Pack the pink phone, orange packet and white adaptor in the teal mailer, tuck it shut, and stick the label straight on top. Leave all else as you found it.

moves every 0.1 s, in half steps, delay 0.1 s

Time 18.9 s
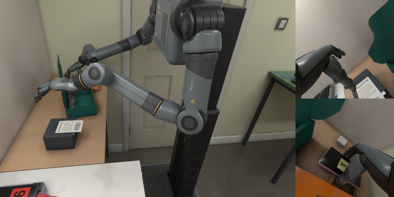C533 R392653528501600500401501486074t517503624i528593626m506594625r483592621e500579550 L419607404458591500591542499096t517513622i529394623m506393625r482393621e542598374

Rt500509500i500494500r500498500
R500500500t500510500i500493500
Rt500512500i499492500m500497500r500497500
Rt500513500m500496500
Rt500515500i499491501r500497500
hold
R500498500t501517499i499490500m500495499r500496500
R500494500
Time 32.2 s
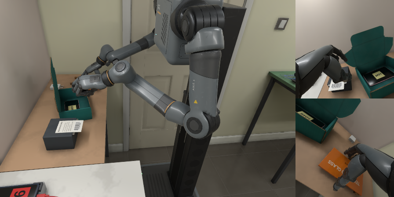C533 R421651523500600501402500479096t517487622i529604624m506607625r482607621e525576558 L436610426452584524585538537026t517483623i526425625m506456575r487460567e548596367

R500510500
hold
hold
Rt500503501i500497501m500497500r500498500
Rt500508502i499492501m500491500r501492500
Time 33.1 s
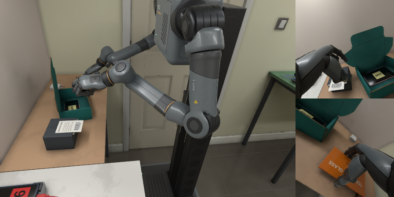C533 R421653523500600501402500479085t517494623i528595625m506595625r483596621e525577557 L436610426452584524585538537026t517483623i526425625m506456575r487460567e548596367

Rt501512502i500498501m500502500r500502500
Rt500511502r500498500
Rt500510501i500494501m500497500
hold
Rr500496501
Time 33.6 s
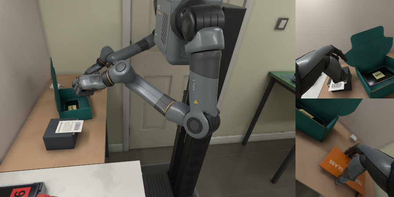C533 R421653523500600501402500479084t517498625i528599625m506599625r483598621e525577557 L436610426452584524585538537026t517483623i526425625m506456575r487460567e548596367

Ri500494501
Rt500510501
hold
hold
R500500500
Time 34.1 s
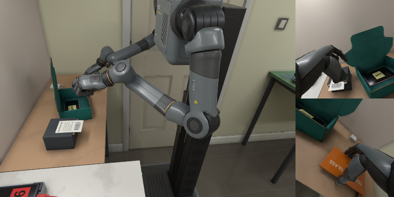C533 R421653523500600501402500479084t517498624i528598625m506598625r483597621e525577557 L436610426452584524585538537026t517483623i526425625m506456575r487460567e548596367

R500498500
R500490500
R503478497
R508462491499498499500
R514448483499494499500
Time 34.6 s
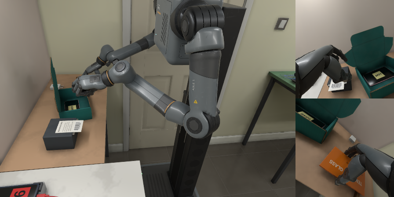C533 R421649522500600500402500479084t517498624i528598625m506598625r483597621e525576558 L436610426452584524585538537026t517483623i526425625m506456575r487460567e548596367

R521438467500490500500
R525438449500488500500
R519446429500486500500t501510501r500498500
R508456412500486500500
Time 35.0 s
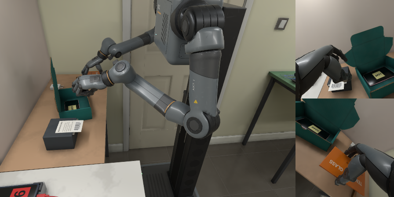C533 R426637514500600500404500472084t517498624i528598625m506598625r483597621e527571561 L436610426452584524585538537026t517483623i526425625m506456575r487460567e548596367

R495470402500488500500 L499500499
R485482398499492499500 Le496498493
R479494396499494499500
R478502394500494500500
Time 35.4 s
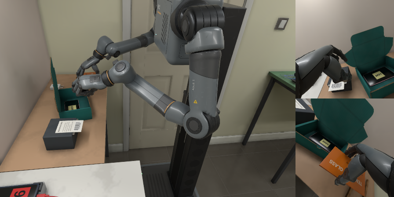C533 R424631493500600500406500465084t517498624i528598625m506598625r483597621e520576557 L436610426452584524585538537026t517483623i526425625m506456575r487460567e548596366

R478504394500496500500
R478504394500496500500
R478504400
R478504408499498501500
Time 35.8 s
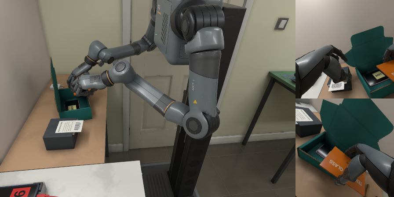C533 R419632471501600501408501462084t517498624i528598625m506598625r483597621e508586545 L436610426452584524585538537026t517483623i526425625m506456575r487460567e547596366

R484504428499498501500e460514455
R490504451500498500500e471506469
R496502476
hold
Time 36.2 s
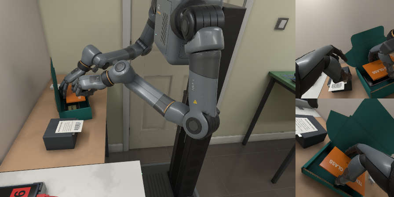C533 R416633457501600501408501461084t517498624i528598625m506598625r483597621e499590534 L435610425452584524585538537026t517483623i526425625m506456575r487460567e547595366

R500498500
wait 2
R500500500
hold
R500500503
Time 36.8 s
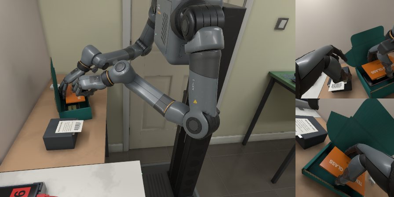C533 R416633457500600501408501461084t517498624i528598625m506598625r483597621e498590533 L435610426452584524585538537026t517483623i526425625m506456575r487460567e547595366

hold
hold
hold
R494524497499500501500
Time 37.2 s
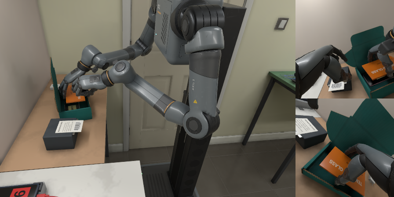C533 R416633457500600500408501461084t517498624i528598625m506598625r483597621e498590533 L436610426452584524585538537026t517483623i526425625m506456575r487460567e547595366

R489550494497500506500
R489566494497500506500t499510501
R491566497499500504500
R496560499
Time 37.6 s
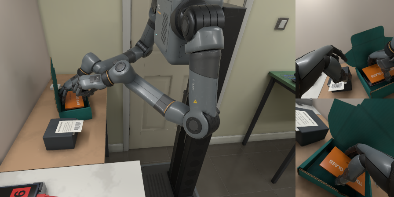C533 R413643456498600499408497460084t517498624i528598625m506598625r483597621e500592531 L436610426452584524585538537026t517483623i526425625m506456575r487460567e547595366

R499548499500500503500
R500534500
R501522501
R500510500
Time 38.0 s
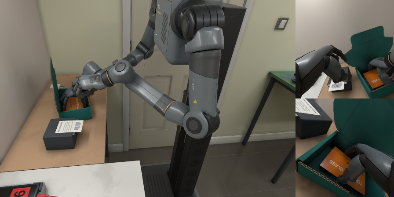C533 R413653456496600499408496460084t516498624i528598625m506598625r483597621e501593528 L436610426452584524585538537026t517483623i526425625m506456575r487460567e547595366

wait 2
Rt501510501i500495501
Rt501507501i500496501
R500504503t500502500i500499500m500499500r500499500
R499504504t500499500i500501500m500501500r500501500
